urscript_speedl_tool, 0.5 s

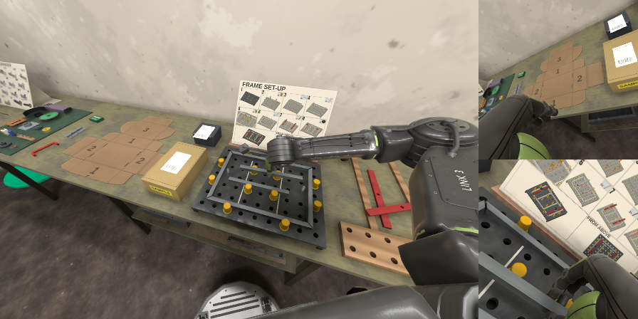R 119 469 405, 0 100 0, 26 0 96, 10, tips 15 34 124, 24 59 125, 6 59 125, -10 40 60, -21 39 54. L -473 212 120, 0 100 0, 18 0 -98, 96, tips 15 12 123, 21 -106 124, 4 -106 125, -13 -107 122, -28 -104 102. Base. Head -10 45. Camera 1390, 0 71 71, 100 0 0

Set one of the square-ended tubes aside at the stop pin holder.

speedl(in_tool([-0.123, 0.022, -0.020, 0.00, -0.01, -0.64]), a=5) # right
rq_move(255) # right
set_thumb([-0.002, 0.001, -0.002]) # right
set_index([0.000, 0.000, 0.000]) # right
set_middle([0.000, 0.000, 0.000]) # right
set_ring([0.000, 0.002, -0.003]) # right
set_little([-0.001, 0.002, -0.003]) # right
speedl(in_tool([0.002, 0.001, -0.001, 0.00, 0.00, 0.00]), a=5) # left
rq_move(0) # left
set_thumb([0.000, 0.000, 0.000]) # left
set_index([0.000, 0.000, 0.000]) # left
set_middle([0.000, 0.000, 0.000]) # left
set_ring([0.000, 0.000, 0.000]) # left
set_little([0.000, 0.000, 0.000]) # left
set_base([0.000, 0.000, 0.000])
set_head([0.00, 0.00])
